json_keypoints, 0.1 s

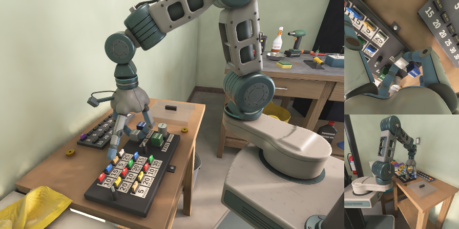R 439 248 53, -1 0 -100, 48 -88 0, 160, tips 0 -126 136, 21 0 154, 0 94 157, -21 0 155. Base. Camera 20 482 387, 63 -60 -50, -69 -72 -2
{"arm": {"points": [440.3, 248.8, 173.2, 396.2, 327.6, 53.4, 482.5, 169.3, 53.1], "thumb": [0.0, -126.4, 135.7], "index": [20.6, 0.0, 153.7], "middle": [0.0, 93.9, 157.2], "ring": [-20.7, 0.0, 154.5]}, "base": [0.0, 0.0, 0.000]}

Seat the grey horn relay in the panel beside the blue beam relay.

{"arm": {"points": [440.3, 247.8, 175.6, 396.0, 326.5, 55.7, 482.2, 168.0, 55.6], "thumb": [0.0, -126.4, 135.8], "index": [4.4, 0.0, 146.1], "middle": [0.0, 93.8, 157.3], "ring": [-3.0, 0.0, 146.2]}}
